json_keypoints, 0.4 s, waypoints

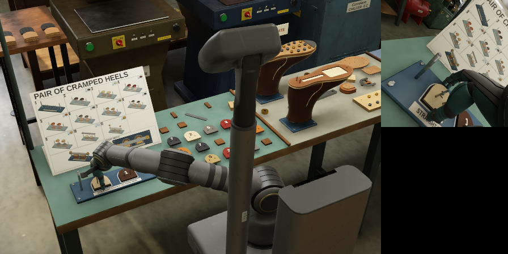R 521 357 29, 0 0 -100, 100 1 0, 65, tips 13 0 105, 18 78 106, 3 78 105. Base. Camera -726 586 1133, 74 -34 -59, -43 -90 -2
{"arm": {"points": [521.4, 356.6, 149.3, 478.8, 356.1, 29.2, 564.2, 357.0, 29.3], "thumb": [12.7, 0.1, 104.6], "index": [18.0, 78.1, 105.7], "middle": [2.9, 78.0, 105.2]}, "base": [0.0, 0.0, 0.000]}

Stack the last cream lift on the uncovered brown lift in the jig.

{"arm": {"points": [522.0, 355.3, 205.2, 477.6, 354.8, 85.2, 566.5, 355.8, 85.2], "thumb": [13.0, -1.5, 104.6], "index": [18.0, 80.1, 105.7], "middle": [3.0, 80.3, 105.1]}, "base": [0.0, -0.1, 0.000]}
